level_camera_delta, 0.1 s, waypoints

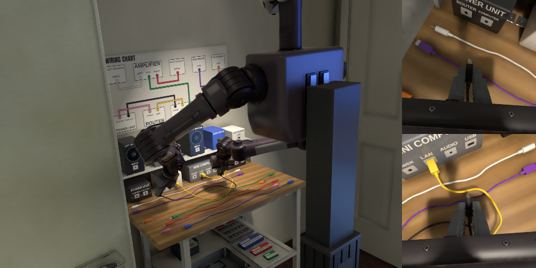R 47 644 1544, -13 83 55, 97 -1 24, 10. L -235 646 1362, -46 83 32, 58 0 82, 10. Base. Camera 1565, -2 27 96, 100 7 0

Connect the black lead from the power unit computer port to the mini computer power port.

R457504480500476500490 L490504500501526500490 B501500500
